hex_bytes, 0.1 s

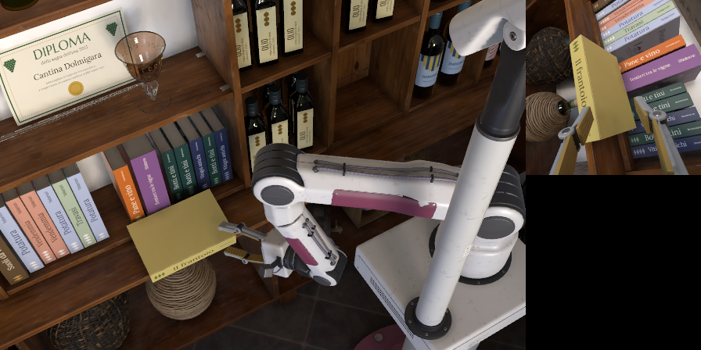R -150 1300 831, -85 27 45, -12 -94 33, 68. Camera 1396, -4 78 62, 100 5 0

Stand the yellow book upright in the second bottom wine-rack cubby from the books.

84C77783A771859772879
